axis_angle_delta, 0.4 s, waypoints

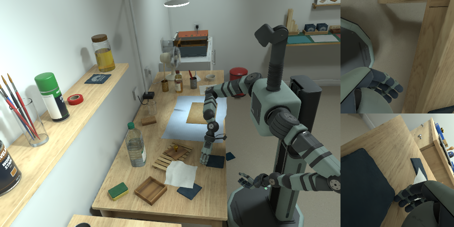R 396 1 793, 18 -5 -98, 38 93 2, 60, tips 11 3 105, 17 75 106, 4 76 105, -11 76 102. L 236 174 801, 71 -70 0, 1 1 100, 41, tips 13 -12 104, 18 -65 105, 4 -65 105, -10 -67 102. Base. Camera 523 1100 1858, 4 -84 -54, -99 2 -10

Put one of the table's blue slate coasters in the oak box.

right position: -1.4 0.5 -0.1; rotation: -0.06 0.11 -0.99 1.9; gripper: 4.5; thumb: 0.2 1.2 0.0; index: 0.0 -0.7 0.0; middle: 0.0 -0.4 0.0; ring: 0.0 0.0 0.0
left position: 0.0 0.0 0.0; gripper: 4.0; thumb: 0.0 0.1 0.0; index: 0.0 0.0 0.0; middle: 0.0 0.0 0.0; ring: 0.0 0.0 0.0
base: 0.0 0.0 0.0
